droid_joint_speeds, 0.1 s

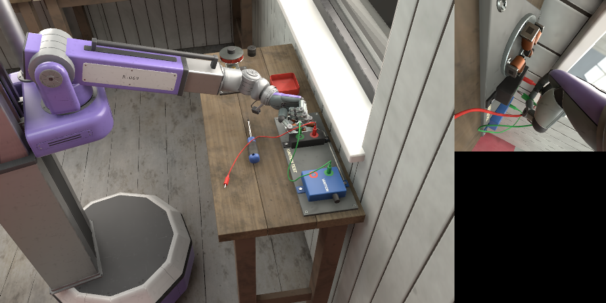R joints 9 70 92 -91 -51 25, 663 -289 74, -15 -96 -25, 99 -16 0, 0, tips 18 39 105, 19 56 104, 7 32 70, -8 29 64, -17 31 57. Torso joints 630. Camera 175 -1084 950, 21 66 -72, 93 -36 -6

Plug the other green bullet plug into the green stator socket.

[0.00, -0.02, 0.008, -0.02, 0.00, 0.03, 1.00, 0.000, 0.000, 0.000, 0.000, 0.000, 0.000, 0.000, 0.000, 0.000, 0.000, 0.000, 0.000, 0.000, 0.000, 0.000, 0.000]
